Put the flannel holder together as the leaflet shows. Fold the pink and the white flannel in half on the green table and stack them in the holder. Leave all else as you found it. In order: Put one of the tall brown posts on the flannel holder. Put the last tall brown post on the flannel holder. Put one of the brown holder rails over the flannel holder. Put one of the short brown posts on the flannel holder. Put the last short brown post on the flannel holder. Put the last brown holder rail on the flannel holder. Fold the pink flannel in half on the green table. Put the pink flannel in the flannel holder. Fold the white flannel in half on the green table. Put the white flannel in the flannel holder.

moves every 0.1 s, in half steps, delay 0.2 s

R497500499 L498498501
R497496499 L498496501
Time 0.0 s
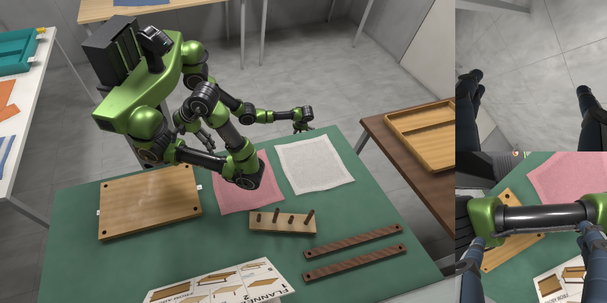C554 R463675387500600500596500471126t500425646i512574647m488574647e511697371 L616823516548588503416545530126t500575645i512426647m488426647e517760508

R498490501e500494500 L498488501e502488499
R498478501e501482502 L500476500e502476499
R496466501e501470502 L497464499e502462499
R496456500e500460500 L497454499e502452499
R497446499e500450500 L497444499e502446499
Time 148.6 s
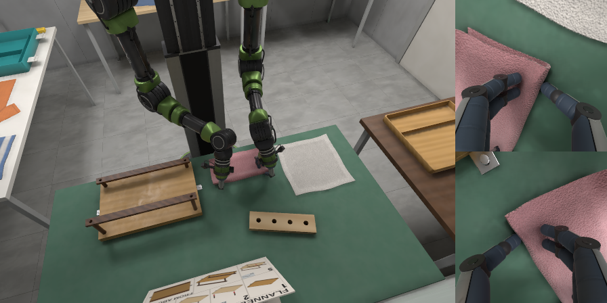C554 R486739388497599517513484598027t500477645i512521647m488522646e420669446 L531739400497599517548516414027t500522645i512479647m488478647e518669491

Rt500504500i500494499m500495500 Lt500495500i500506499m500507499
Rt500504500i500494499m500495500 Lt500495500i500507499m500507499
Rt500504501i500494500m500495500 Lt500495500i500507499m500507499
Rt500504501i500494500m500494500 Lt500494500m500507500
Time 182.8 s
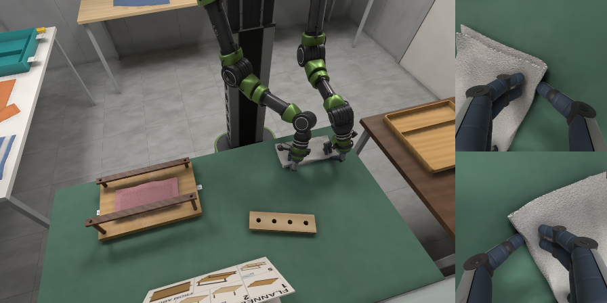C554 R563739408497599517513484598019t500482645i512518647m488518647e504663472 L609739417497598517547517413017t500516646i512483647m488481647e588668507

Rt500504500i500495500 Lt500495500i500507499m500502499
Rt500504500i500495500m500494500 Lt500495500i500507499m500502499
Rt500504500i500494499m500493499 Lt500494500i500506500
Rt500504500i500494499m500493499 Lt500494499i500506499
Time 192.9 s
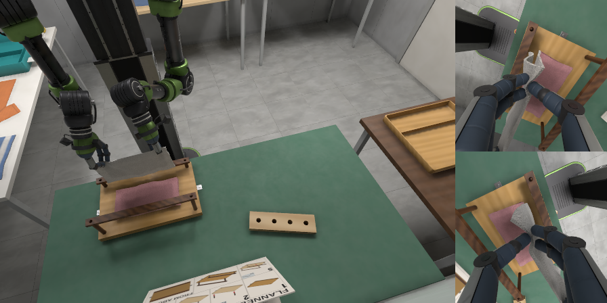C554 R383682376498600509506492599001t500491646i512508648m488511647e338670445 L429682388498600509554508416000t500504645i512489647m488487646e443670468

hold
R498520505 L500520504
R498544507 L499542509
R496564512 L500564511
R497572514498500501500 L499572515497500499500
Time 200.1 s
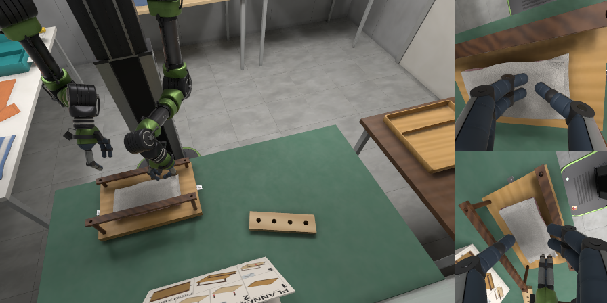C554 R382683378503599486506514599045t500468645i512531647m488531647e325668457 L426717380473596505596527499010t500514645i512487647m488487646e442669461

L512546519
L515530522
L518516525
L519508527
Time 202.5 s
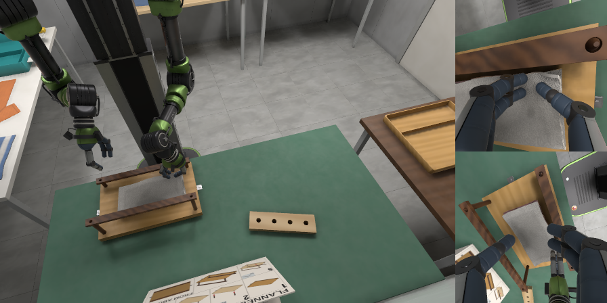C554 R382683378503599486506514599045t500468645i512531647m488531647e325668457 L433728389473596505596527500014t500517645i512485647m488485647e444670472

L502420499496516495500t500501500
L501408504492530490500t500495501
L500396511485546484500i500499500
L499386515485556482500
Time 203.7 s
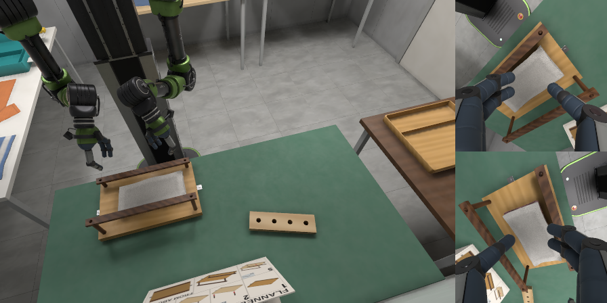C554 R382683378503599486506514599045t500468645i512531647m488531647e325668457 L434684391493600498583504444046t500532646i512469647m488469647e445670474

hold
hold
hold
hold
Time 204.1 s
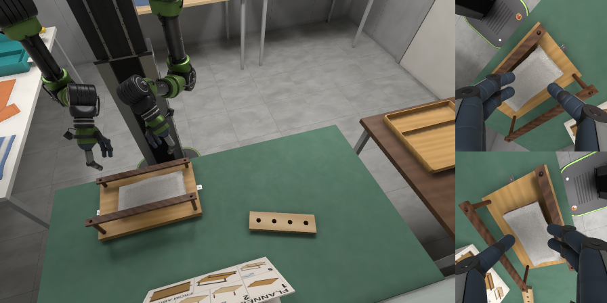C554 R382683378503599486506514599045t500468645i512531647m488531647e325668457 L434683392494600497582504443046t500532646i512469647m488469647e445670474

hold
hold
hold
hold
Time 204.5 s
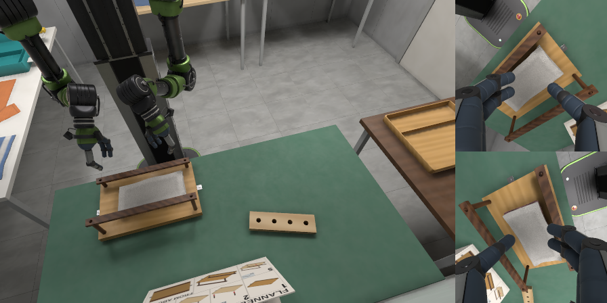C554 R382683378503599486506514599045t500468645i512531647m488531647e325668457 L434683392494600497582504443046t500532646i512469647m488469647e445670474

done
